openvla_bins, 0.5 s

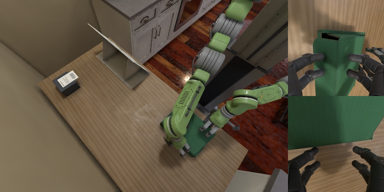R 177 270 702, 22 61 76, 65 49 -58, 76, tips 18 -46 147, 18 46 147, -18 46 146, -18 -46 146. L 326 173 698, -30 63 71, -64 42 -64, 46, tips 19 31 130, 18 -31 131, -18 -32 130, -18 31 130. Base. Camera 1625, 2 -41 -91

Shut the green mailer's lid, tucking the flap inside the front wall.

132 130 141 128 128 128 153 128 128 128 128 128 128 128 128 128 128 128 128 120 134 124 128 129 134 92 128 128 128 128 129 128 128 128 129 128 128 128 128 128 128
